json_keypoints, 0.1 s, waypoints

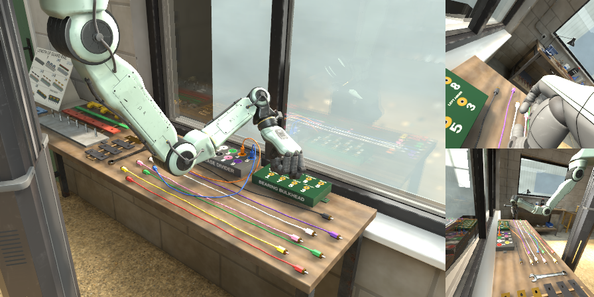R 605 135 113, -7 -16 -98, 47 -87 11, 12, tips 22 34 129, 23 79 131, 8 52 90, -14 49 80. Base. Camera 182 -883 742, 19 88 -44, 98 -21 0
{"arm": {"points": [613.4, 154.7, 231.4, 597.1, 149.5, 111.5, 612.5, 121.2, 115.0], "thumb": [22.3, 34.0, 128.8], "index": [23.1, 79.0, 131.0], "middle": [7.9, 52.1, 89.5], "ring": [-13.6, 48.5, 79.6]}, "base": [0.0, 0.0, 0.000]}

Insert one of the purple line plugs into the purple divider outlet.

{"arm": {"points": [633.4, 50.1, 198.0, 651.5, 53.4, 78.3, 647.1, 21.5, 81.2], "thumb": [22.1, 33.6, 128.3], "index": [23.6, 78.7, 131.2], "middle": [7.9, 52.5, 89.3], "ring": [-13.6, 48.7, 79.1]}, "base": [-0.3, 0.0, 0.000]}
